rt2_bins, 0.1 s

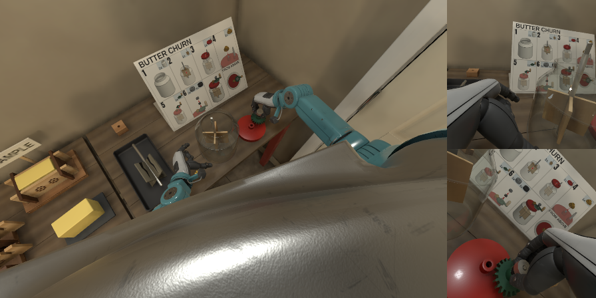R 457 -325 74, 0 0 -100, 95 31 0, 14, tips 12 32 124, 21 61 125, 4 61 125. L 365 -31 92, 32 -67 -67, -90 -44 0, 72, tips 15 12 123, 15 -105 123, 6 -43 74. Base. Camera 80 -22 735, 39 -15 -91, -36 -93 0

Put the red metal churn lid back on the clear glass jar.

0 128 128 128 128 128 128 252 127 122 129 128 132 129 128 130 129 128 128 128 128 128 128 65 128 128 128 128 128 128 128 128 128 128 128 128
